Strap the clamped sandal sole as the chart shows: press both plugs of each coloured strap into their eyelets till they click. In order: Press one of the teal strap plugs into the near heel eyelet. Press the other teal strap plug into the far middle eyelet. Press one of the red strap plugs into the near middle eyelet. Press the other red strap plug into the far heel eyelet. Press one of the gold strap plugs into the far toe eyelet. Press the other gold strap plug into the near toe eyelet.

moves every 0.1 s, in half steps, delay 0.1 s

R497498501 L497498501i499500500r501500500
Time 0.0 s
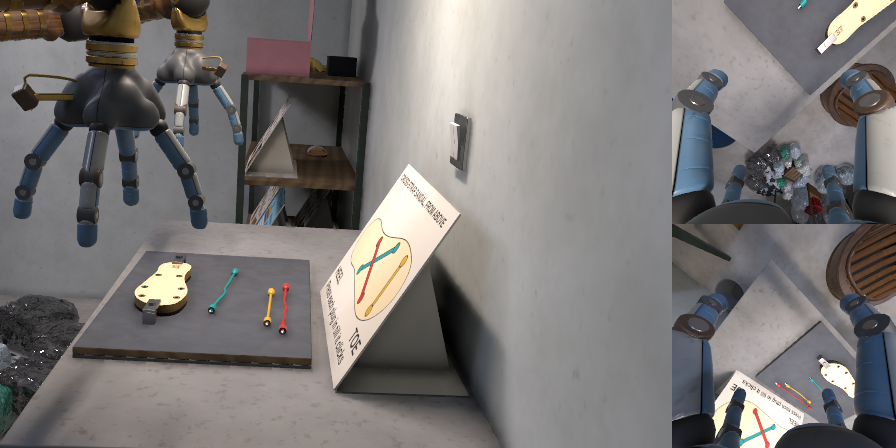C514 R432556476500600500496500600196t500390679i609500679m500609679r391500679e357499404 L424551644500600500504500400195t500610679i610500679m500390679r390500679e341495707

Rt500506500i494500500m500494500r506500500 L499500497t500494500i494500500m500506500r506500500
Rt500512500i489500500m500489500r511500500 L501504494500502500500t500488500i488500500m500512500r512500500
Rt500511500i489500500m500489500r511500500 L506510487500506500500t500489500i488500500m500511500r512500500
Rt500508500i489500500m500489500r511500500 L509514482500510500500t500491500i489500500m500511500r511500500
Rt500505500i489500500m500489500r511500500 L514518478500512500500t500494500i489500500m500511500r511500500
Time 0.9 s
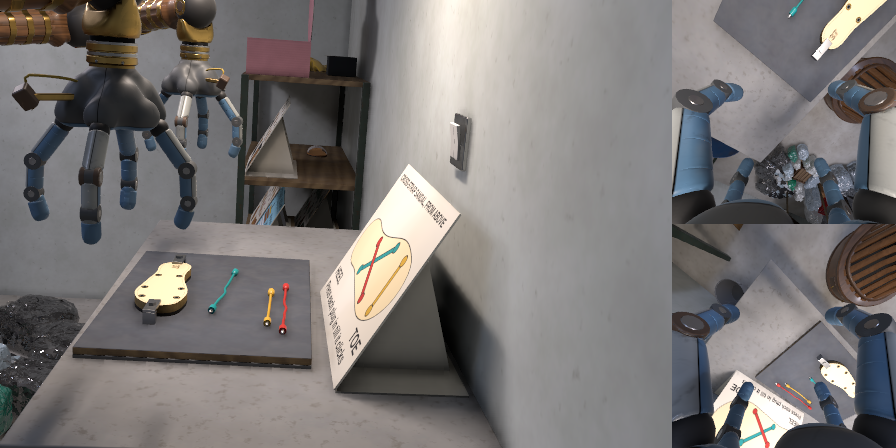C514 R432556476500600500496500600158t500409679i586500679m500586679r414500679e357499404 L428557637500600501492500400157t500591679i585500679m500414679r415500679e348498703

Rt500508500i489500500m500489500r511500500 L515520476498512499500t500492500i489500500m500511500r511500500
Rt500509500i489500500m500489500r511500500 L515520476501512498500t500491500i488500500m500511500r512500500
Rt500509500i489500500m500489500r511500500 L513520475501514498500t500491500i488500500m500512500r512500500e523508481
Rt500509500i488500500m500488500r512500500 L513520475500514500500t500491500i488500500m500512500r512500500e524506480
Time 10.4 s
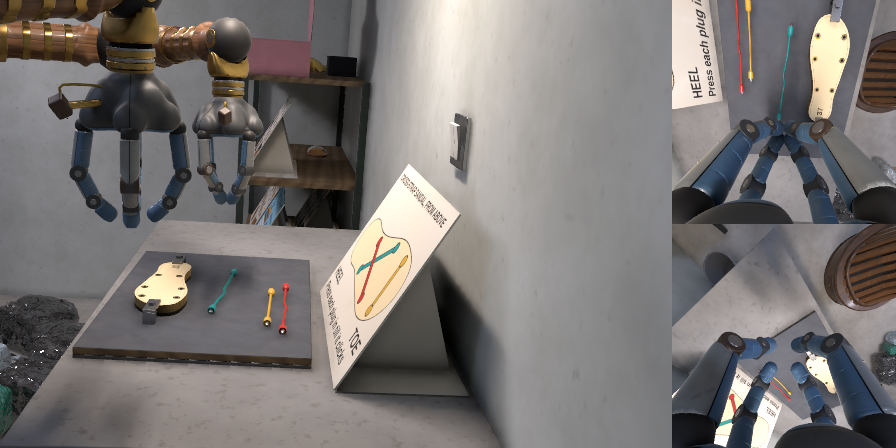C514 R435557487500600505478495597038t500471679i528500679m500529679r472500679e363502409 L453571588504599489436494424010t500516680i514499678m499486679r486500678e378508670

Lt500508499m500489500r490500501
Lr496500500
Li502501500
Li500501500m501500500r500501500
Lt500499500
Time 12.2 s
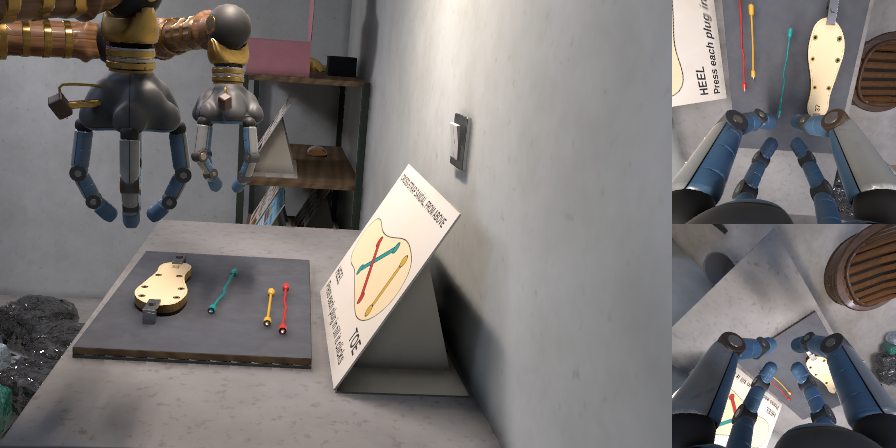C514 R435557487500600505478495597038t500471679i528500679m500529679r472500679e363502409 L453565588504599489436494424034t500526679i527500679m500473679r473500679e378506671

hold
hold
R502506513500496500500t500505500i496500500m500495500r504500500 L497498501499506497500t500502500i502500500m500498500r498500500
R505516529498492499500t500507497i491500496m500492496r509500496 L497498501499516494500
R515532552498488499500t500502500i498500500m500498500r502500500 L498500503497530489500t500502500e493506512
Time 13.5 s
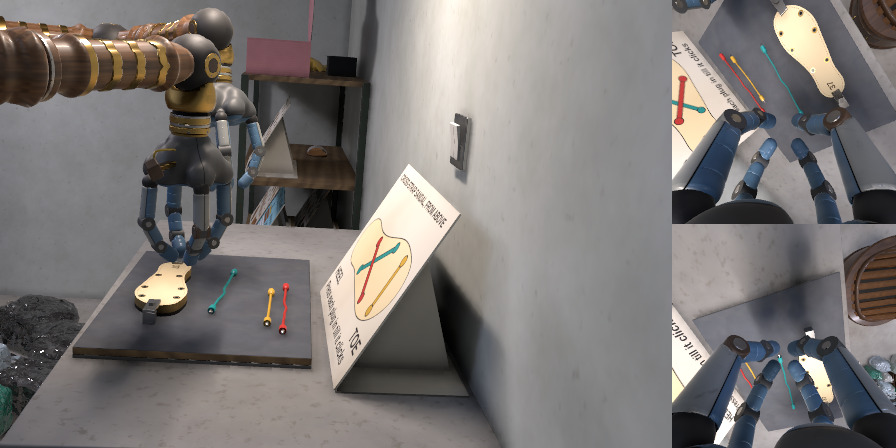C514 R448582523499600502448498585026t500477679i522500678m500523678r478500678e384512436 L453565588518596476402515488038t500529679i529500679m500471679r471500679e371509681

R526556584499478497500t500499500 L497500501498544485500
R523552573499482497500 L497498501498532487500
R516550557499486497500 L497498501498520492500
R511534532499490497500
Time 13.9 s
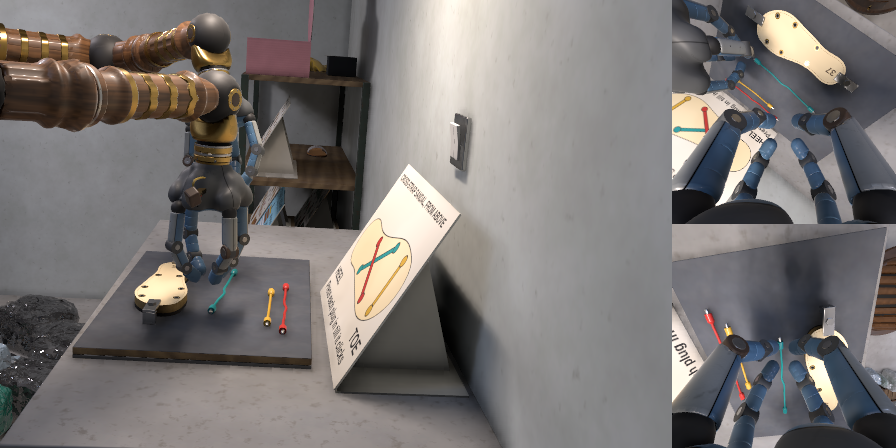C514 R454595541499600500436499576028t500476679i523500679m500524678r477500679e392518454 L453565589520593469405526516038t500529679i529500679m500471679r471500679e368515685

R504520512
R500508500 L496498495500500500500
hold
R498498499501500498500
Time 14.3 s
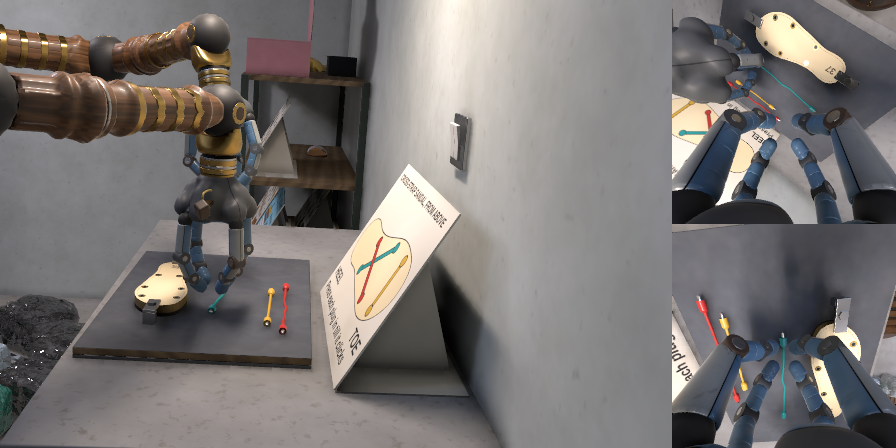C514 R455599544499600500433500574028t500476679i523500679m500524679r477500679e394521460 L453565589520593468405527518038t500529679i529500679m500471679r471500679e367516685

R498498499
hold
L498498499
R498498496 L499498497
R499498494 L498498496
L498498496
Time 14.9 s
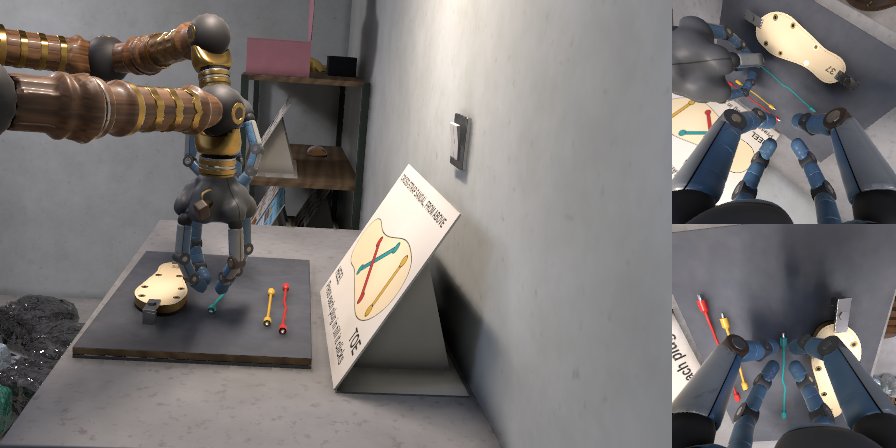C514 R455599544500600500433500574028t500476679i523500679m500524679r477500679e393521459 L453565589520593468405527518038t500529679i529500679m500471679r471500679e367516685

hold
hold
hold
R498504499
R498512499e500506507
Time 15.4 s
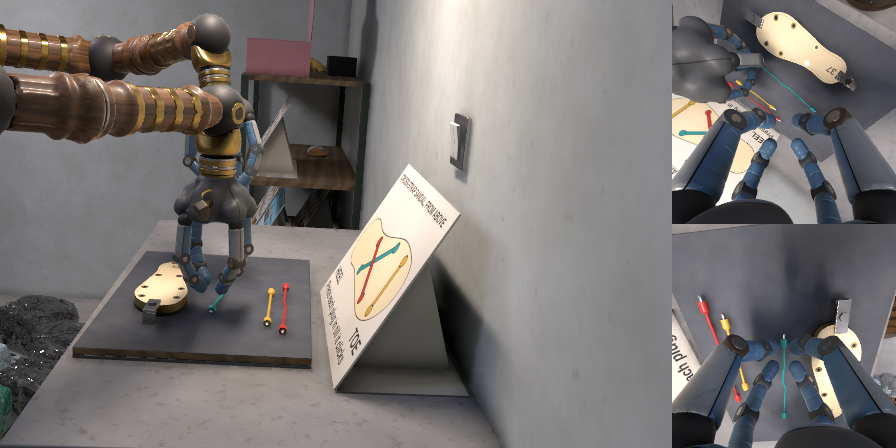C514 R455599543500600500433500574028t500476679i523500679m500524679r477500679e393521459 L453565588520593468405527518038t500529679i529500679m500471679r471500679e367516685

R497522498e500508507
R497528498500498500500
R498524499
R498518499
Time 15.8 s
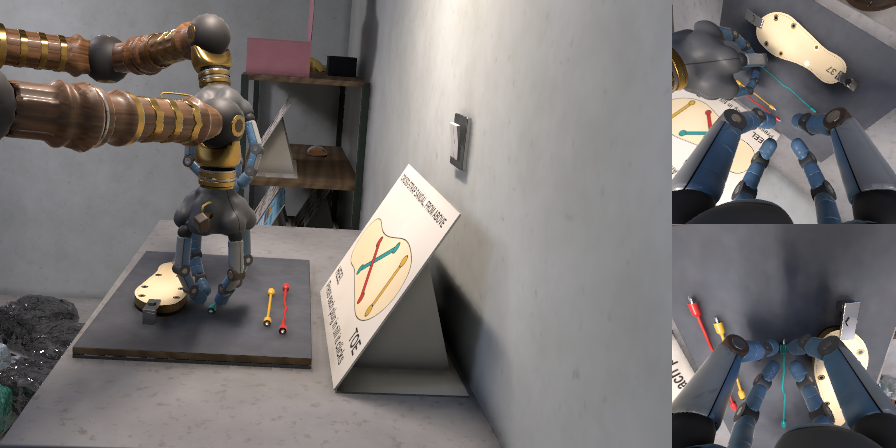C514 R455604543499600500432500574028t500476679i523500679m500524679r477500679e393523459 L453565588520593468405527518038t500529679i529500679m500471679r471500679e367516685

R498514499
R497514498
R497512498
R498510499
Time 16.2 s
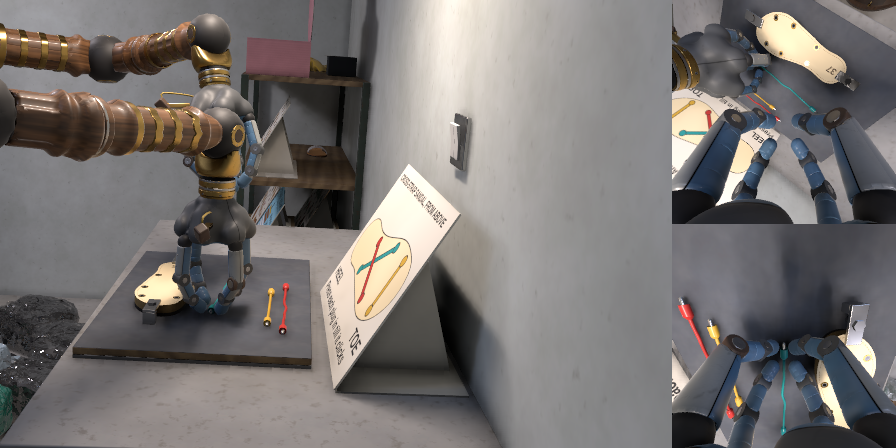C514 R455608543500600500432500574028t500476679i523500679m500524679r477500679e393525460 L453565588520593468405527518038t500529679i529500679m500471679r471500679e367516685

hold
R497504501
Rt500502500i498500500m500498500r502500500
Rt500504500i496500500m500496500r504500500
Rt500504500
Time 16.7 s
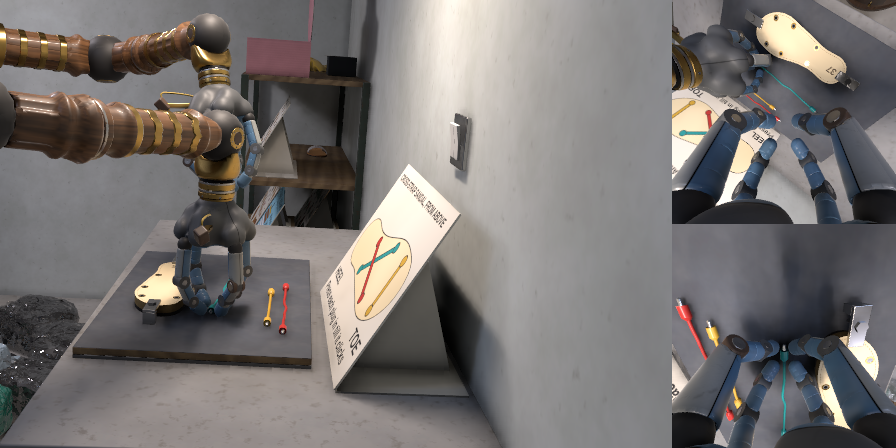C514 R455609543500600500433500574027t500477679i523500679m500523678r477500678e393526460 L453565588520593468405527518038t500529679i529500679m500471679r471500679e367516685

Rt500504500i495500500m500496500r504500500
Rt500504500i495500500m500496500r504500500
Rt500500501i501500500m500496500r504500500
Rt500499500i501500500m500495500r505500500
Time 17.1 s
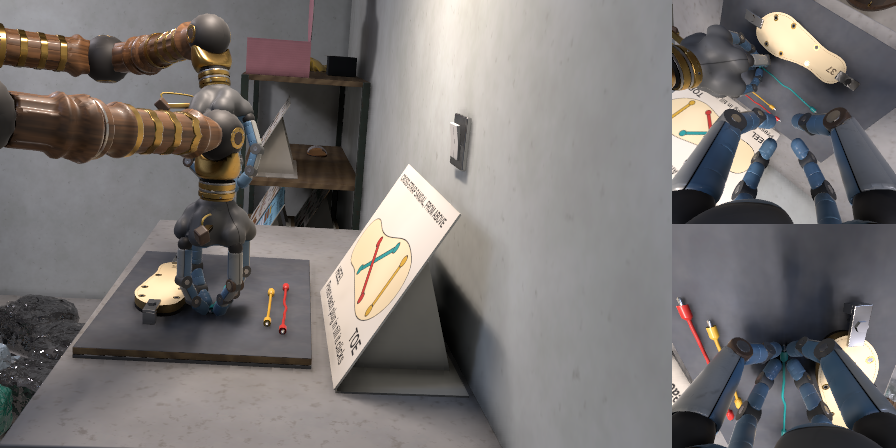C514 R455609543500600500432500574017t500482679i518500679m500518679r482500679e393526460 L453565588520593468405527518038t500529679i529500679m500471679r471500679e367516685

Rm500495500r505500500
Rt500501499i498500499m500499499r501500499
Rt500505498i494500497m499496497r504501497
hold
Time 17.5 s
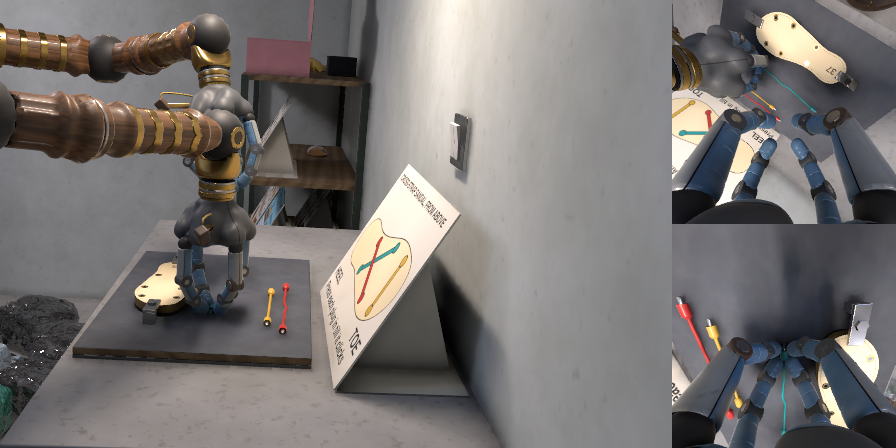C514 R455609544500600500432500574015t500481679i520500679m501515679r485499679e393526460 L453565588520593468405527518038t500529679i529500679m500471679r471500679e367516685

hold
hold
R496500500i494499498
R497498498t500504498i494499497m500495497r505500497
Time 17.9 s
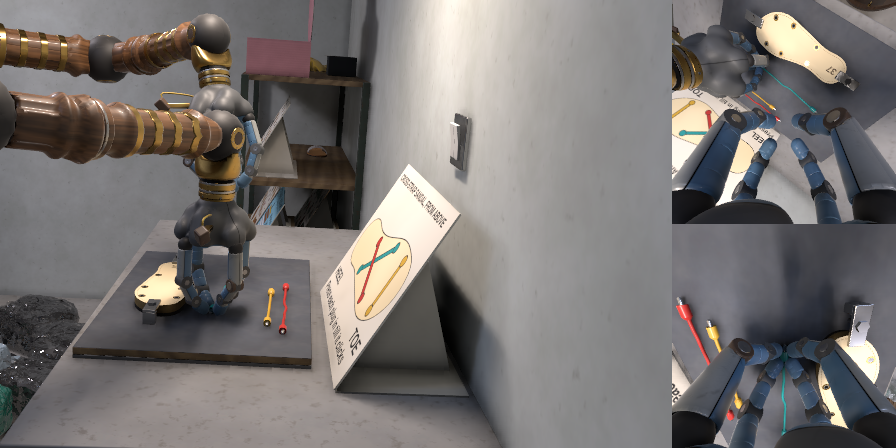C514 R455609543500600500432500574013t500483678i519501678m500515678r485500678e393526460 L453565588520593468405527518038t500529679i529500679m500471679r471500679e367516685

R497490498
R497480498
R499466502503498499500
R501454503504496500500e505478503
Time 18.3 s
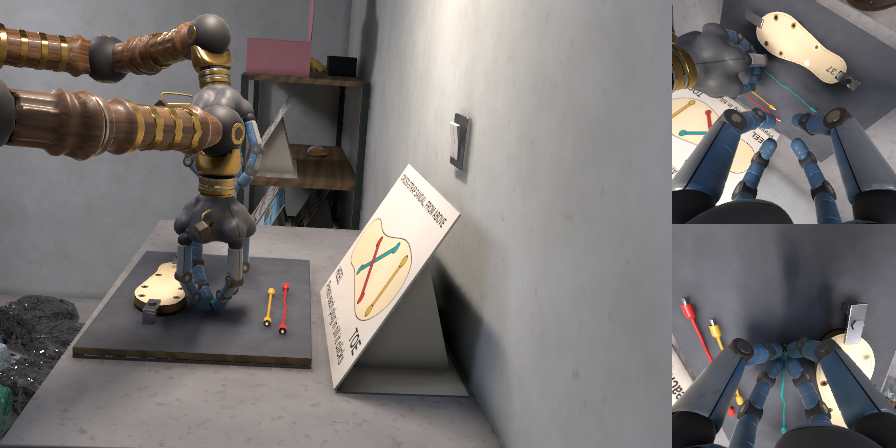C514 R455605544500600501432500573013t500483678i518501678m500515678r486499678e393524459 L453565588520593468405527518038t500529679i529500679m500471679r471500679e367516685

R504440505504494500500e505470503
R506430506506492501500e506472506
R506428506508492503500e504476505
R507426504508492503500e506470509
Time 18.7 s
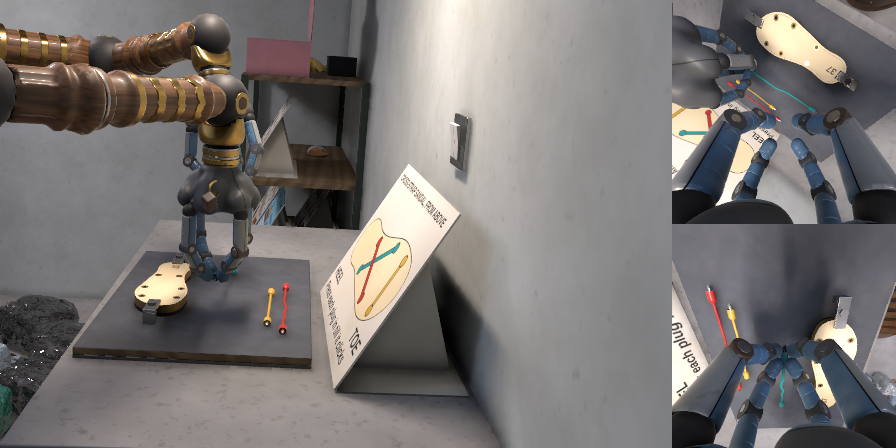C514 R457590545499600505428496569013t500483678i518501678m500515678r486499678e393517458 L453565588520593468405527518038t500529679i529500679m500471679r471500679e367516685

R506426506507492504500
R505424508506492501500
R505426508506492501500
R507426504508490503500
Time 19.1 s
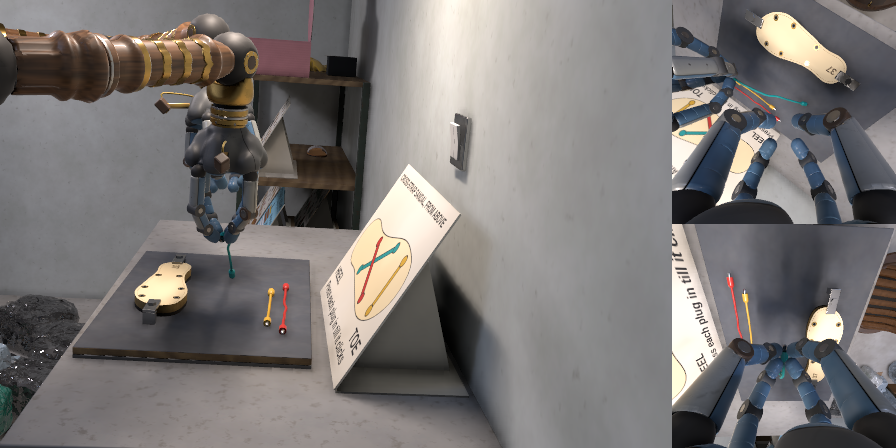C514 R458576547497600509424492565013t500483678i518501678m500515678r486499678e394512459 L453565588520593468405527518038t500529679i529500679m500471679r471500679e367516685

R509428501511488502500e505472510
R511434497512486503500e502476508
R516442489516480505500e504492505
R522452480522474506500e500506504
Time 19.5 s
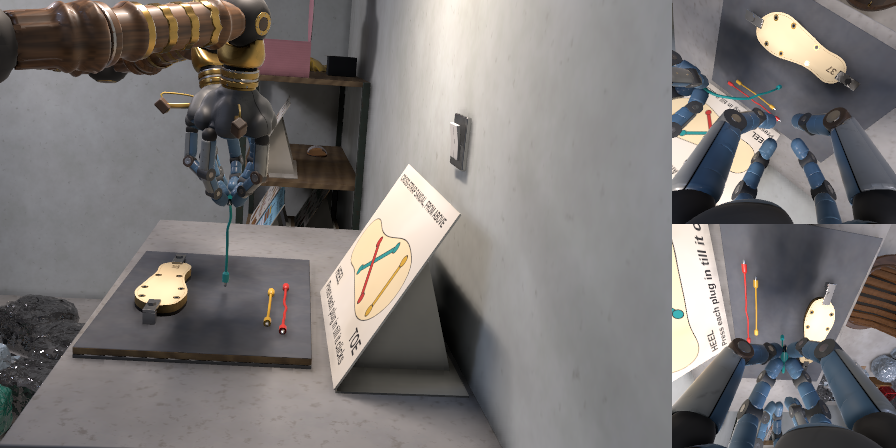C514 R461561547494598517418485556013t500483678i518501678m500515678r486499678e394506459 L453565588520593468405527518038t500529679i529500679m500471679r471500679e367516685

R526456474526470507500e504508509
R525458471526468507500e507506516
R523460474525470506500e508500526 L498498496e503502495
R521466478523474505500 L496500491e508502491
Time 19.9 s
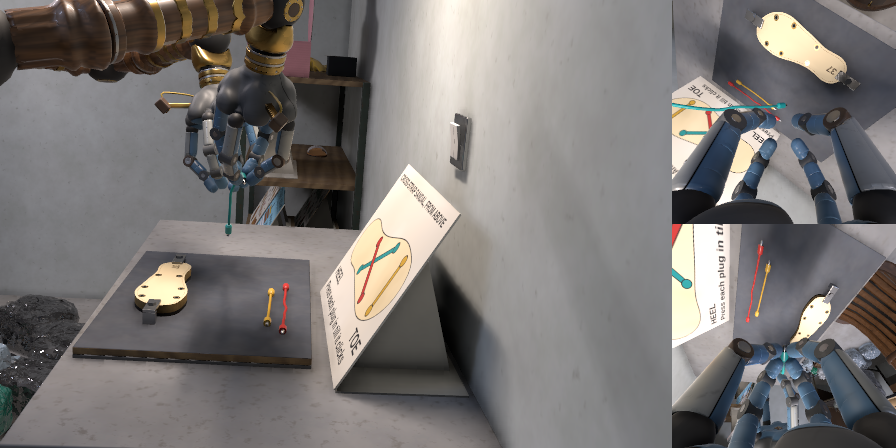C514 R467550542481592534409470528013t500483678i518501678m500515678r486499678e395506461 L453565588520593468405527518038t500529679i529500679m500471679r471500679e367516685

R514474485517480503500 L495498471e517500480
R506484490508488503500 L494498449e528496466
R501490494504494500500 L493496428
L491496419
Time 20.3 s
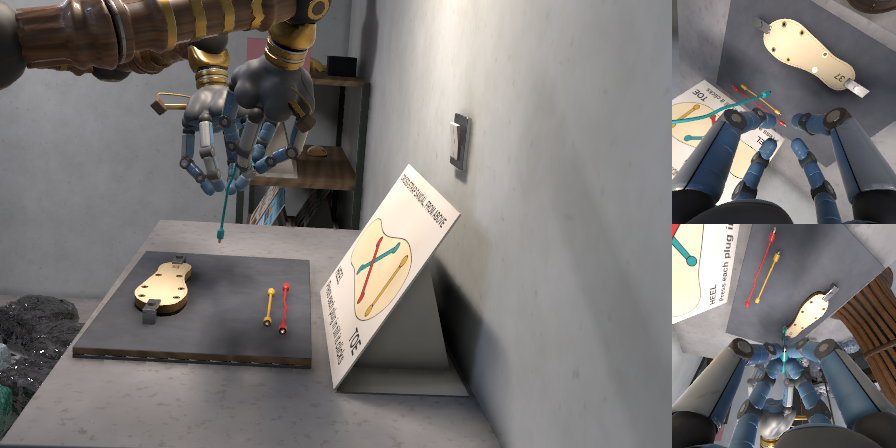C514 R469546540475588540407467515013t500483678i518501678m500515678r486499678e396506464 L453565580520593468405526518038t500529679i529500679m500471679r471500679e370515682

L492496434
L495498459
L496498483
hold
